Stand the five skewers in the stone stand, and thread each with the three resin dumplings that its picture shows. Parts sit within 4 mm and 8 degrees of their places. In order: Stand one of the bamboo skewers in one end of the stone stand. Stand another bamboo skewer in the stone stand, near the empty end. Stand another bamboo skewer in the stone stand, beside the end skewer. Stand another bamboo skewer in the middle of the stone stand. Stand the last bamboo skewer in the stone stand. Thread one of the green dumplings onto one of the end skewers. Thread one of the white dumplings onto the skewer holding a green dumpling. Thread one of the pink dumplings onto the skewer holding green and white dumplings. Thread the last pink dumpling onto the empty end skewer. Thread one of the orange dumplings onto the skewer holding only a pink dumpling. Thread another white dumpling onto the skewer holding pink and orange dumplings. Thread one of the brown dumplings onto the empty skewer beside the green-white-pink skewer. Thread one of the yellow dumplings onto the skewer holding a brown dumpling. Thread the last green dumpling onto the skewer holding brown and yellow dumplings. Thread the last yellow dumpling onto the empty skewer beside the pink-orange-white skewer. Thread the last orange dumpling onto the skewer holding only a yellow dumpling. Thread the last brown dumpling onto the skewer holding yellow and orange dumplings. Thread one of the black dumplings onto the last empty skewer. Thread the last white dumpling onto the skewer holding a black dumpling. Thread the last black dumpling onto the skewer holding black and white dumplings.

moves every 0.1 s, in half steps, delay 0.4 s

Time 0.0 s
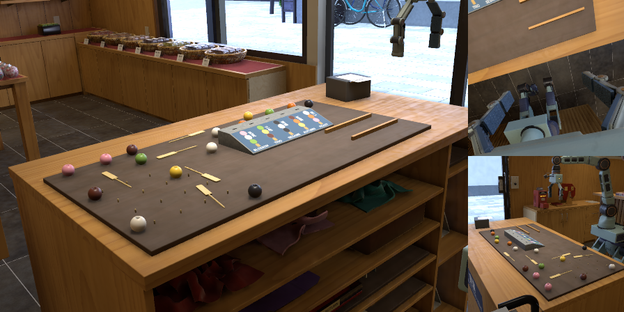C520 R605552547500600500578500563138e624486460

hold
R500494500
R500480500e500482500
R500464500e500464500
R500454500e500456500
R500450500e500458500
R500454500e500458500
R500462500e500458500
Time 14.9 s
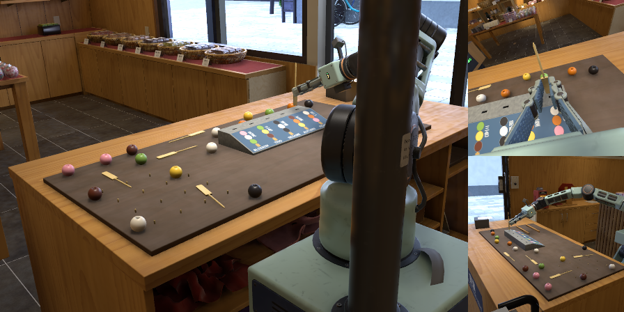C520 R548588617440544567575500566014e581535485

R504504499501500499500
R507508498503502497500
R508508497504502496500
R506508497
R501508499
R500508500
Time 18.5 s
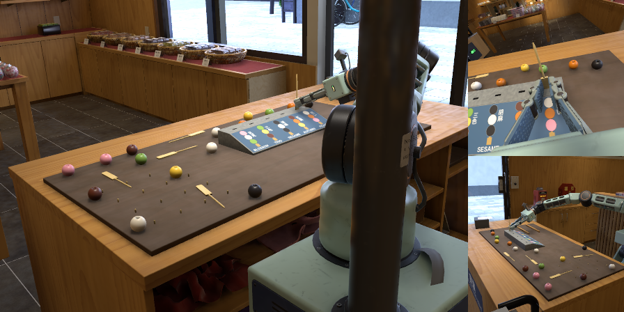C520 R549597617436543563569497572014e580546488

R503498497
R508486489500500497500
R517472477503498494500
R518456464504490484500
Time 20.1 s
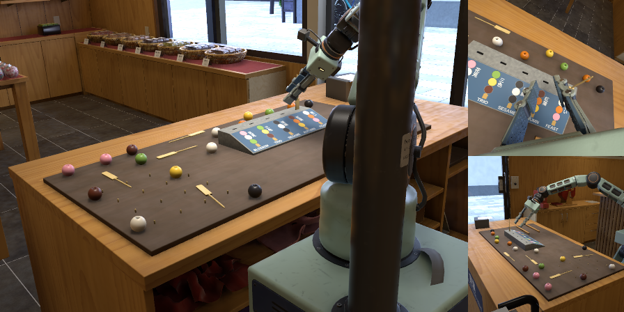C520 R537586600453572551522454586035e571512479

R399506480511474452500
R398508485509474453500
R402510492511474455500
R408514497512474453500
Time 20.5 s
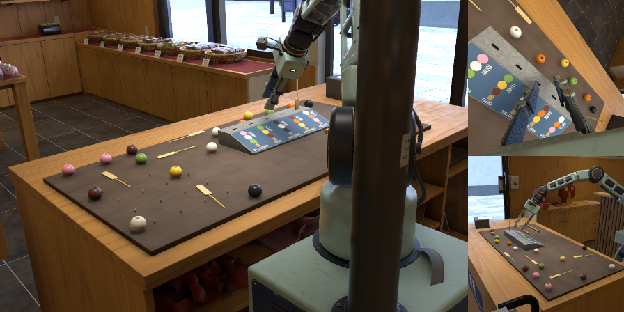C520 R520588596470581550487445582035e554503478

R414516500511474452500
R417516506511474452500
R424520510512474453500
R428522511512474453500
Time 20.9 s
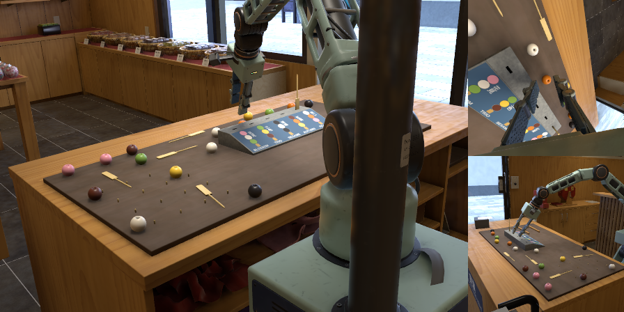C520 R498590593489585552451450571035e530501476

R434522511512474453500
R442526511512474456500
R449528509511476460500
R468524508508482472500
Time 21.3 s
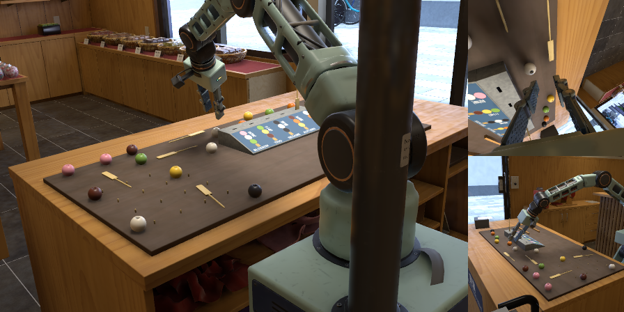C520 R480593594508580559423468555035e509510476

R485518504505488480500
R496510501
hold
hold
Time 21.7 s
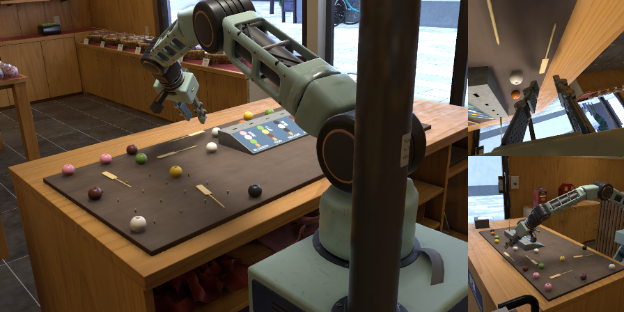C520 R467599596521570568407493537035e494524475

hold
hold
hold
R503500500
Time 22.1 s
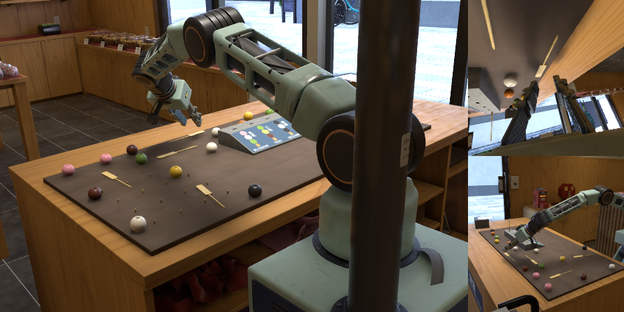C520 R465601596524567571405500532035e491528474

hold
R501500501
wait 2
R500508500
R497516500
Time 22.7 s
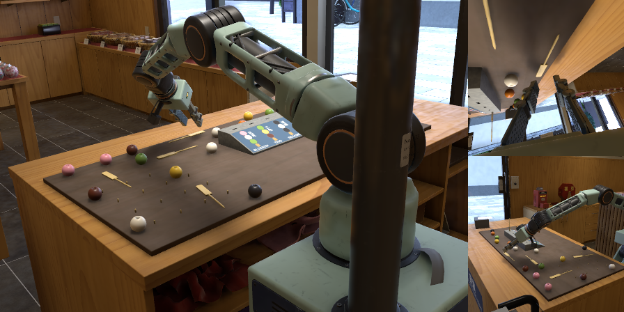C520 R465601596524567571405500532035e491528474

R497524500
R497524500
R500522500
R500518500
R500514500
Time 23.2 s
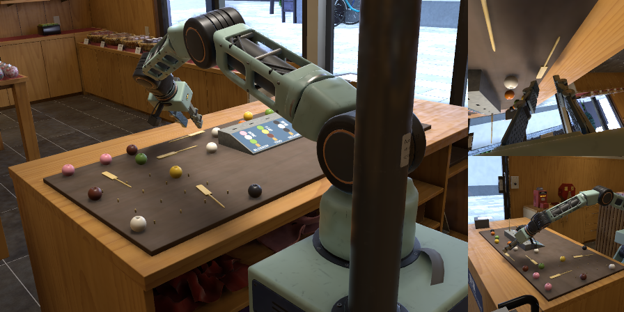C520 R465603596524567570405500532035e491529475

R500508500
R500506500
hold
hold
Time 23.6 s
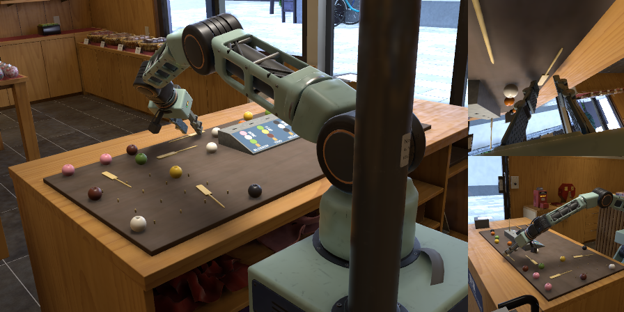C520 R465608596524567570405500532035e490531475

R500506500500500500465
hold
hold
R499506501
hold
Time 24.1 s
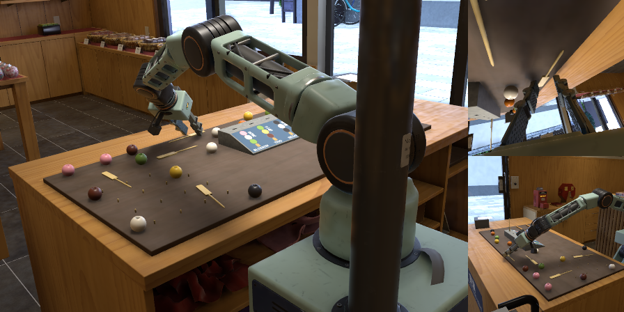C520 R465608596524567571405500532035e490532475

hold
R500496500499502501500
R500482500499504504500
R507462498497510511500
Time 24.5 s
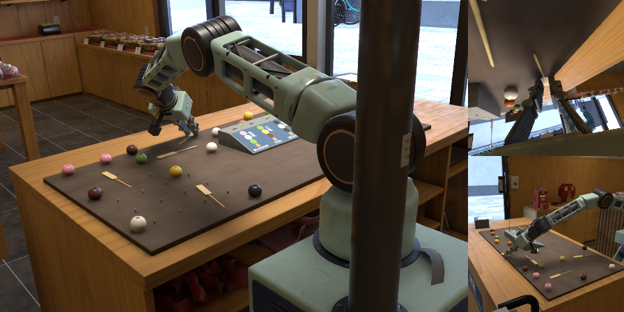C520 R465609596524566571405500532014e490532475

R520448494495520523500
R532450492493528533500
R542454491492534540500
R547462489491536541500
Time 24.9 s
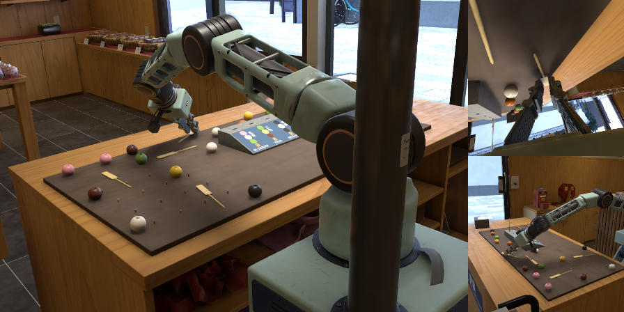C520 R465605596524568569407497536014e491530475

R549466489489536543500
R548474488491536541500
R546476487491536541500
R545480488491538541500
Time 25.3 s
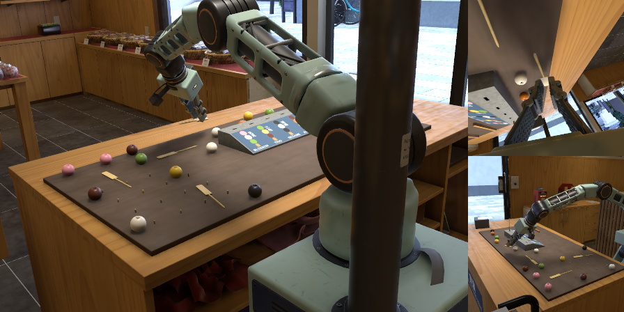C520 R472596594520576561419477555014e497522476

R545482488491536541500
R542486488491536544500
R541486487491538544500
R539492488491538541500
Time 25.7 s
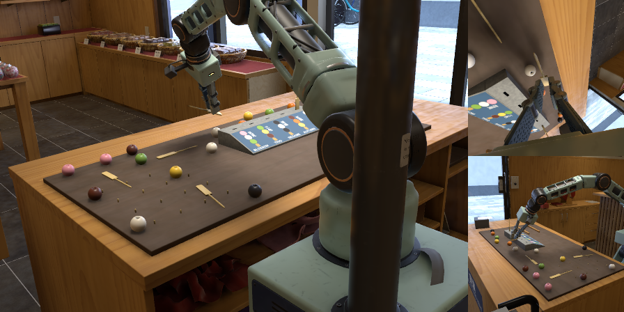C520 R483589592510585552448460575014e509512476

R538494490491536541500
R538494490491536544500
R538494490492536543500
R537496491491536541500
